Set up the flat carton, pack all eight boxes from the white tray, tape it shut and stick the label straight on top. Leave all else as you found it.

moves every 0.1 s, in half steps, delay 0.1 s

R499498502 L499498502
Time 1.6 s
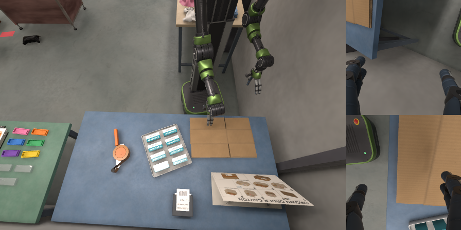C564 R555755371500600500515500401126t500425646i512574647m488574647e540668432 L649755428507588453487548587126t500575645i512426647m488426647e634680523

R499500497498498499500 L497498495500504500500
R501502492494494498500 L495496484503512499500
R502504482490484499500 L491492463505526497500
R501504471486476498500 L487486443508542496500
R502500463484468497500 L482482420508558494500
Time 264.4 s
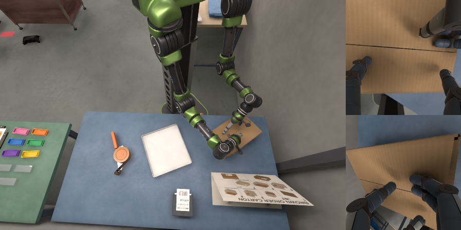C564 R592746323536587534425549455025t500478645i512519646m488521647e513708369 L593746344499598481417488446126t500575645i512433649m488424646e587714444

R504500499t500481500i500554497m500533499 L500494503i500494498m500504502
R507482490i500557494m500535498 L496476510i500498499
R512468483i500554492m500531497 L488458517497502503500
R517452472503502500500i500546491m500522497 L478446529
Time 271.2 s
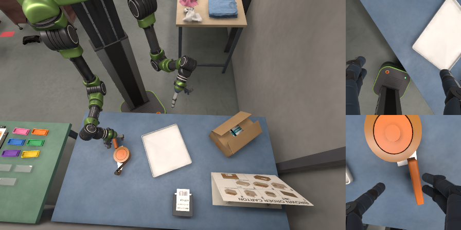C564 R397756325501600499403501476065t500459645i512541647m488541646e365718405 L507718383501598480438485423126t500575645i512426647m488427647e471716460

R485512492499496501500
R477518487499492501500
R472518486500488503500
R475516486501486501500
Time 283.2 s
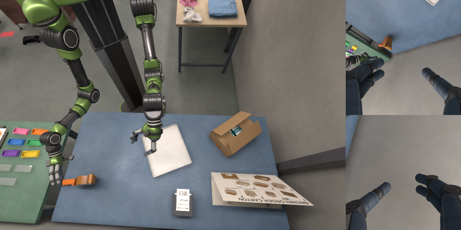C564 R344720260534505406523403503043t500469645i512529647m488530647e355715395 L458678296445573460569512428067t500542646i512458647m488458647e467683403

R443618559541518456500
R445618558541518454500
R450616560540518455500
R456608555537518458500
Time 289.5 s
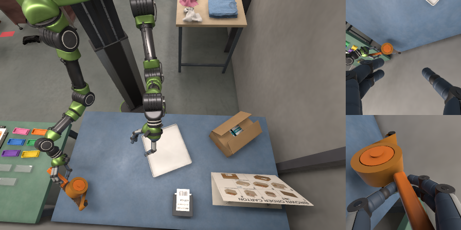C564 R333743262520534408469413461017t500482644i512515646m488518646e350713387 L458679296445573460569512428067t500542646i512458647m488458647e467683403

hold
hold
R506500505500502494500
R512506508501506490500
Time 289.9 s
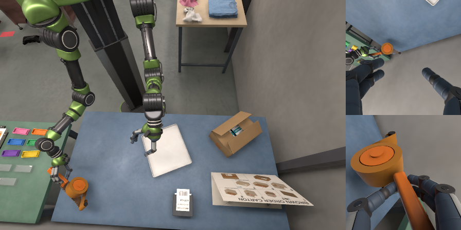C564 R333743263520534408468413461017t500482644i512515646m488518646e350713387 L458679296445573460569512428067t500542646i512458647m488458647e467683403

R522516511503512481500
R531526517503518476500
R541536520505524467500
R548542524506528463500
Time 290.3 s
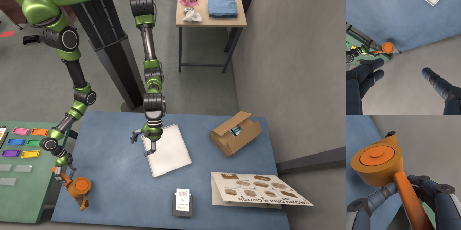C564 R338747264515534407454419463017t500482644i512515646m488518646e353714391 L458679296445573460569512428067t500542646i512458647m488458647e467683403

R552544525506530460500
R554542527505530459500
R554538527506530457500
R551536527506530457500
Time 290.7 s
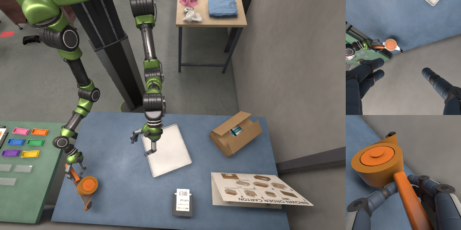C564 R347756268506536407430435470017t500482644i512515646m488518646e357716397 L458679296445573460569512428067t500542646i512458647m488458647e467683403

R551532527507530458500
R552528525507530458500
R552526525505528459500
R552526525505528459500
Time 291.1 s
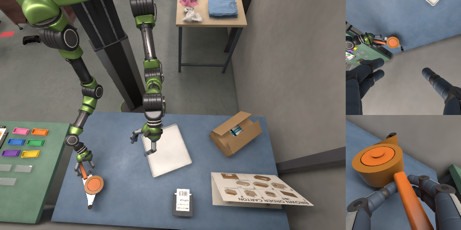C564 R355762272499541409412456482017t500482644i512515646m488518646e360717404 L458679296445573460569512428067t500542646i512458647m488458647e467683403

R552528525505530459500
R552528525506530457500
R554526527506530457500
R552524525506528460500
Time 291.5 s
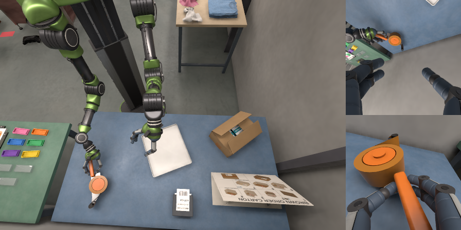C564 R364767276493546412402479497017t500482644i512515646m488518645e362718409 L458679296445573460569512428067t500542646i512458647m488458647e467683403

R548518524509526463500
R544514520514522467500
R534510516520514475500
R525504511529506483500
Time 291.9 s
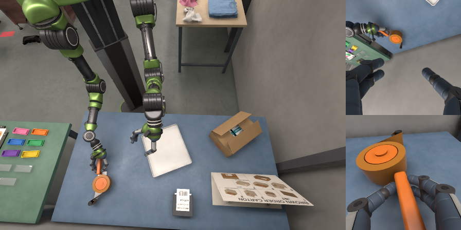C564 R372771280490555417401499511016t500482644i512514645m488517645e363718412 L458678296445573460569512428067t500542646i512458647m488458647e467683403

R514498505538496491500i500488496
R504494501544490496500
R500494500548486500500
R499494499550486501500
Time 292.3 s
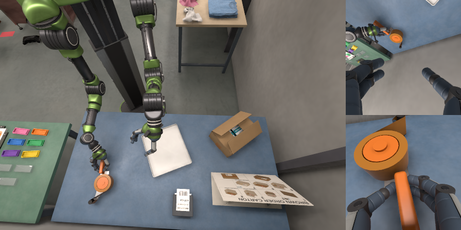C564 R374772280496573432400500507016t500482644i512514645m488517646e363718405 L458678296445573460569512428067t500542646i512458647m488458647e467683403

R499494499551486503500
R499494499551486503500
R499494499551484503500
R499494499550484501500
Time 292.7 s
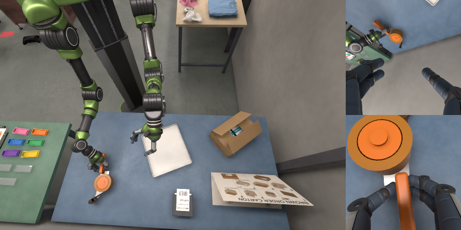C564 R374772280499590457400498498016t500482644i512515645m488516646e362715390 L458679296445573460569512428067t500542646i512458647m488458647e467683403

R500494497550484501500
R500496497550484501500
R501496499547486501500
R501496499540488500500
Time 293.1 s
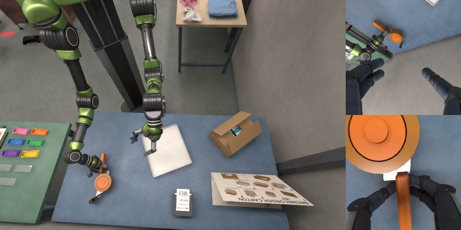C564 R373772280501599484401499488016t500482644i512516645m488515645e360707373 L458678296445573460569512428067t500542646i512458647m488458647e467683403

R500496500531490501500
R501496501521492500500
hold
hold
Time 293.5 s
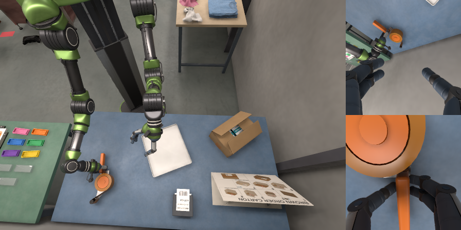C564 R373771280501600499401500484016t500482644i512516645m488515645e360702363 L458679296445573460569512428067t500542646i512458647m488458647e467683403

R500496503
R500496503
hold
R500498503501500501500t500514494i500489496m500489495
Rt500505499i500496499m500496499
Rt500499500i500501500m500501500
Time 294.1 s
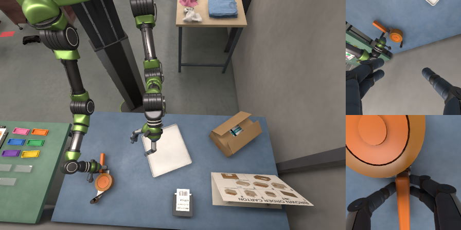C564 R373771280500600499401500484016t500482644i512516645m488515645e360701363 L458679296445573460569512428067t500542646i512458647m488458647e467683403

Rt500498500i500502500m500502500
Rt500497500i500503500m500503500
Rt500496500i500504500m500504500
Rt500493501i500507501m500508501
Ri500507501
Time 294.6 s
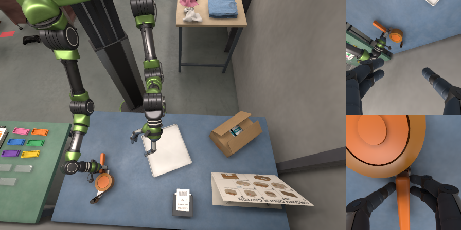C564 R373772280500600500401500484025t500478644i512521646m488520646e360701363 L458679296445573460569512428067t500542646i512458647m488458647e467683403

Rm500506501
Rm500503500
Rm500502500
Rt500499500
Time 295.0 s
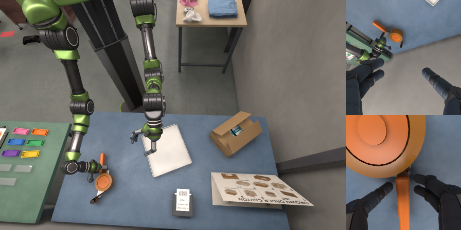C564 R373772280500600500401500484037t500472645i512526647m488527647e360701363 L458678296445573460569512428067t500542646i512458647m488458647e467683403

hold
R502498504500502500500
R502500504500504500500
R503502505500508500500
R503502505500508500500
R502502507500508500500
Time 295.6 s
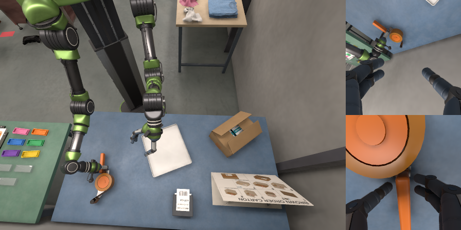C564 R374772280500600500401500487037t500472645i512526647m488527647e360702364 L458678296445573460569512428067t500542646i512458647m488458647e467683403

hold
hold
hold
Rt500503500i500496500m500496500
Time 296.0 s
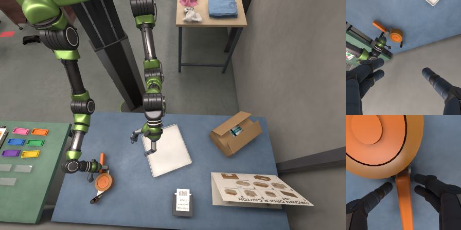C564 R374772281500600500401500489037t500472645i512526647m488527647e360702364 L458678296445573460569512428067t500542646i512458647m488458647e467683403

R500496503t500511500i500488500m500488500
Rt500511500i500488500m500488500
R499494501500498500500t500511500i500488500m500488500
R499494501500496500500t500501499i500499499m500499499
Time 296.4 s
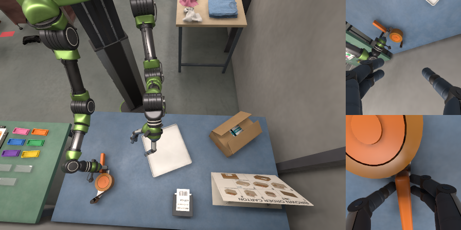C564 R374772281500600500401500489019t500481646i512517647m488517647e360702364 L458678296445573460569512428067t500542646i512458647m488458647e467683403

R494492500501494501500t500508496i500494497m500494497
R486490501503488505500t500517491i500487493m500487493
R474484499505482510500t500521490i500484493m500484493
R461478495508472515500t500519491
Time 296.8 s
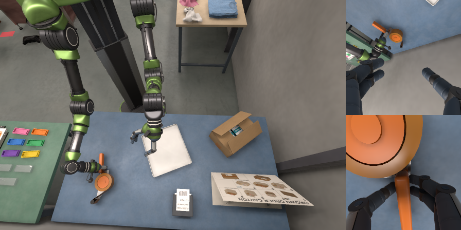C564 R371771280497600502402498483016t500483644i512516646m488516646e360701362 L458679296445573460569512428067t500542646i512458647m488458647e467683403

R451472492510464519500t500520491i500483493m500484493
R444470488510456522500
R443470486510454525500m500484494
R444470482507452525500
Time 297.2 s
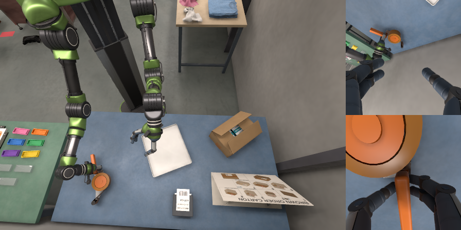C564 R362767278484599505409487459016t500483644i512516646m488516646e359694353 L458679296445573460569512428067t500542646i512458647m488458647e467683403

R447470482507452525500
R449470479504452525500
R450472477503452527500
R453472477500452527500
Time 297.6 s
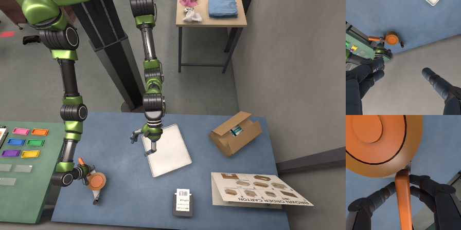C564 R352763273468595501428476435016t500483644i512516646m488516646e360687347 L458678296445573460569512428067t500542646i512458647m488458647e467683403

R456472474499452526500
R459474474497452524500
R462474474494452524500
R464476474493452526500
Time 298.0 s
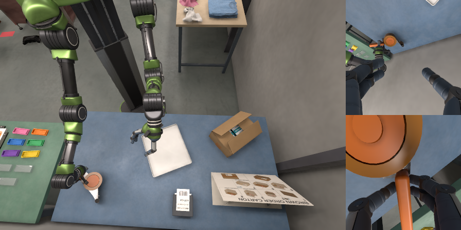C564 R344759268456589488454466418016t500483644i512516646m488516646e362685345 L458679296445573460569512428067t500542646i512458647m488458647e467683403

R467476474492452525500
R470476473490452523500
R473476473489450522500
R476478476486450522500
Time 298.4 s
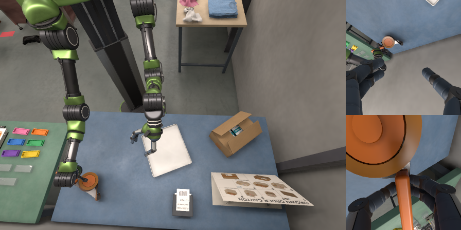C564 R338756262450581470484457411016t500483644i512516646m488516646e363690350 L458679296445573460569512428067t500542646i512458647m488458647e467683403

R479480476486452522500
R483480477484452521500
R486480477483452519500
R489482479480452520500
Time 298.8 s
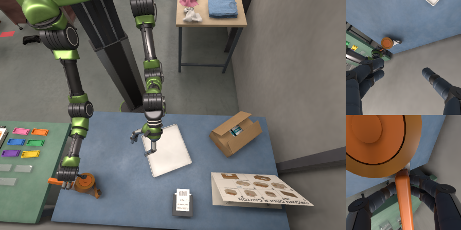C564 R335753257453572448516450415016t500483644i512516646m488516646e363697357 L458679296445573460569512428067t500542646i512458647m488458647e467683403

R490482481478454518500
R493482483478454518500
R496484486477454517500
R498486487474454517500
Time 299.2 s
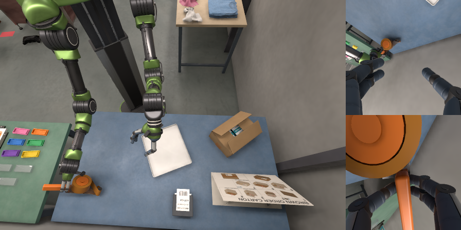C564 R334750252464559428544443431016t500483644i512516646m488516646e363704367 L458678296445573460569512428067t500542646i512458647m488458647e467683403

R501486490471454514500
R501486493471454514500
R501488496471456512500
R501490496469456510500
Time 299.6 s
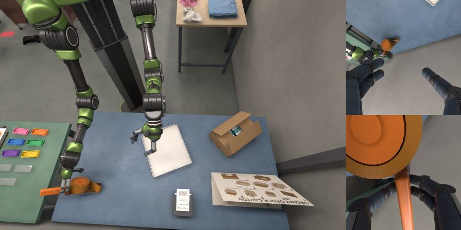C564 R334748250482544412565438456016t500483644i512516646m488516646e361710378 L458678296445573460569512428067t500542646i512458647m488458647e467683403

R501492499468456509500
R501494501466456505500
R500494503466458505500
R500486503468462503500
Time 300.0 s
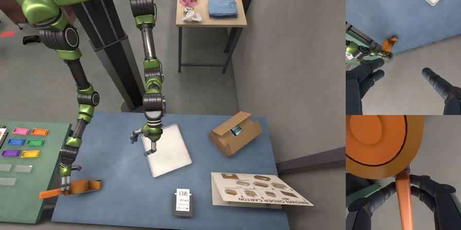C564 R335747249505525403575436487016t500483644i512516646m488516646e358713386 L458678296445573460569512428067t500542646i512458647m488458647e467683403

R499478504472466502500
R499468504477476501500
R499462504486484501500
R499462504492492501500
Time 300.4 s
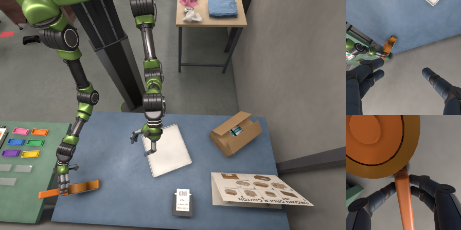C564 R335743249521512403577436508016t500483644i512516646m488516646e357714389 L458679296445573460569512428067t500542646i512458647m488458647e467683403

R502464504
R502476504499498499500
hold
hold
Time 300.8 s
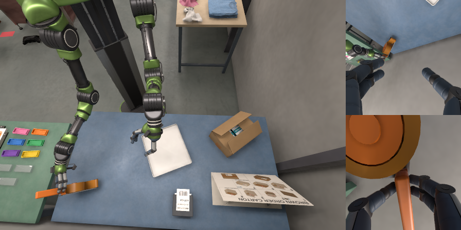C564 R335739249523510403576436511016t500483644i512516646m488516646e356714389 L458678296445573460569512428067t500542646i512458647m488458647e467683403

hold
R506484500501500496500
R513472501499498492500
R525448498500496484500
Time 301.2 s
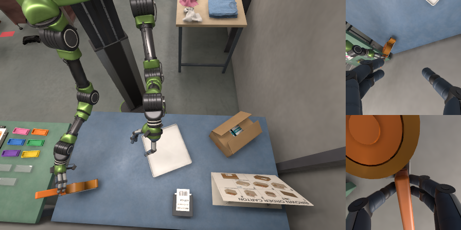C564 R336737249523510403575435511016t500483644i512516646m488516646e356714389 L458679296445573460569512428067t500542646i512458647m488458647e467683403

R535432496501494477500
R548408494502492470500t500519492m500482493
R555396495502490464500
R559386496501488463500
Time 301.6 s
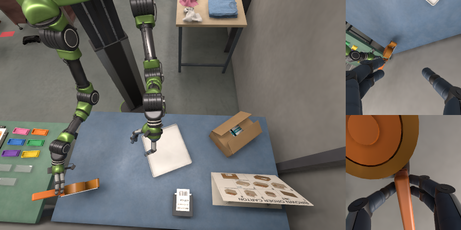C564 R343724248528507404564424513016t500483644i512515646m488516646e357714388 L458679296445573460569512428067t500542646i512458647m488458647e467683403

R558386498503488463500
R554394500504488466500
R547406501502488470500
R534430504501490477500
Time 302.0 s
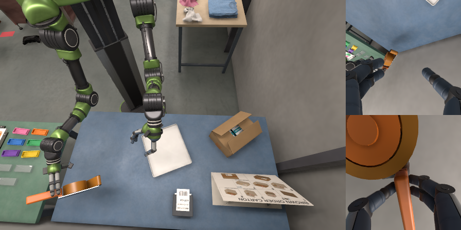C564 R353706247536503407546412515016t500483644i512515646m488516646e357712384 L458679296445573460569512428067t500542646i512458647m488458647e467683403

R524450503500492484500
R513472503501496490500
hold
R502492504
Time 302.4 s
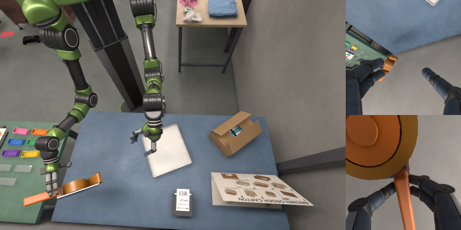C564 R356700247539501408539409516016t500483644i512515646m488516646e357712382 L458679296445573460569512428067t500542646i512458647m488458647e467683403

hold
hold
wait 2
L502498507
hold
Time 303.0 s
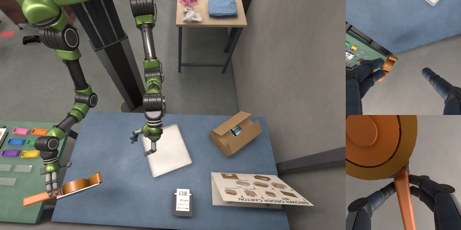C564 R356700247539501408539409516016t500483644i512515646m488516646e356711382 L458679296445573460569512428067t500542646i512458647m488458647e467683403

hold
hold
hold
B501504500
B503510501
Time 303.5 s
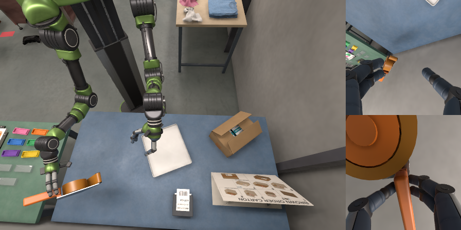C564 R356700247539501408539409516016t500483644i512515646m488516646e357711382 L458679296445573460569512428067t500542646i512458647m488458647e467683403

B505518502
B508525504
B510532505
B512539506
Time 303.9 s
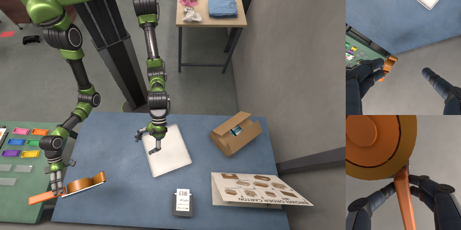C564 R366700249540501408539409516016t500482644i512515646m488516646e368712385 L468678299445573459569512429067t500542646i512458647m488458647e478683406

B513545506
B515551506
L500496506 B517555507
B518560508
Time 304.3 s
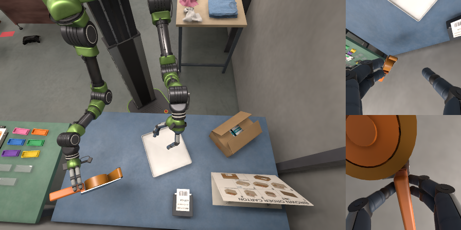C564 R389700254541501409539409517016t500482644i512515646m488516646e390712390 L490679305446573458570512430067t500542646i512458647m488458647e500683414

B519564509
B520567509
B521569510
B521571510
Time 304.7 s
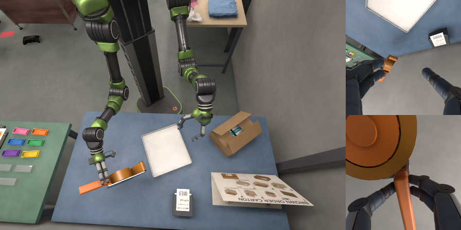C564 R422700261543501410538409518016t500482644i512515646m488516646e420712397 L522678316447573457572512432067t500542646i512458647m488458647e529683424

B521571510
B521571509
B521570510
B521569509
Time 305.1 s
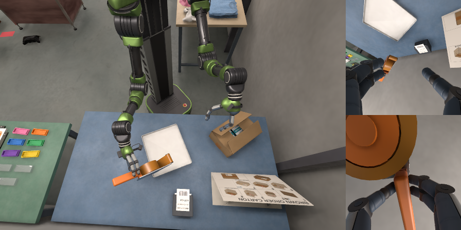C564 R458700271546501411538409519016t500482644i512515646m488516646e452712406 L556678328448573455574512434067t500542646i512458647m488458647e560683436

B520566509
B519563508
B517559508
B516554508
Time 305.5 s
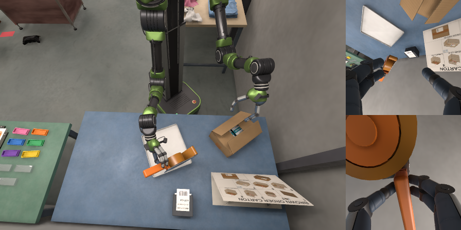C564 R491700280548501412537409520016t500482644i512515646m488516646e480711415 L587679339449573454576512436067t500542646i512458647m488458647e587683448

B515548507
B513543506
B511537505
B509530504
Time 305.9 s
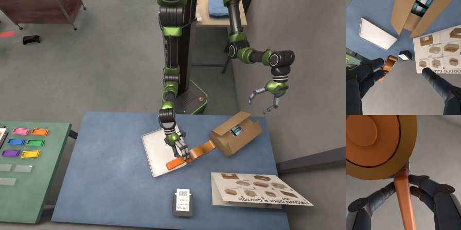C564 R514700287550501413537409521016t500482644i512515646m488516646e499711422 L610679349450573453577512437067t500542646i512458647m488458647e606683456

B507522503
B505515502
B502508501
hold
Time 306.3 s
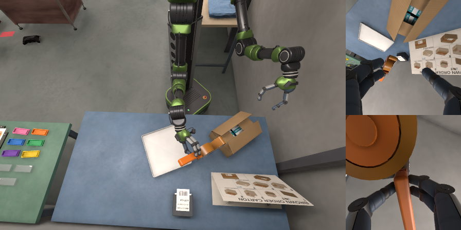C564 R525699291551501414537409521016t500482644i512515646m488516646e507711424 L620678353450573453577512438067t500542646i512458647m488458647e614683460

hold
hold
hold
hold
